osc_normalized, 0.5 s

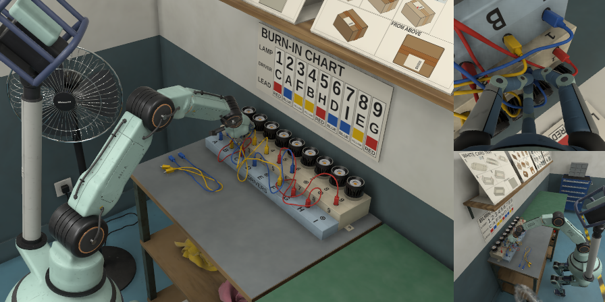R 680 194 92, 55 37 -75, 58 48 66, 2, tips 0 -1 141, 12 7 145, -12 4 146. Base. Camera -354 -1086 1161, 49 65 -57, 80 -60 0

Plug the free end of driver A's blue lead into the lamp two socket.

[-0.002, -0.004, 0.028, 0.002, 0.006, -0.004, 1.00, 0.000, -0.072, 0.039, 0.074, 0.041, 0.057, -0.071, 0.044, 0.057, 0.000, 0.000, 0.000]
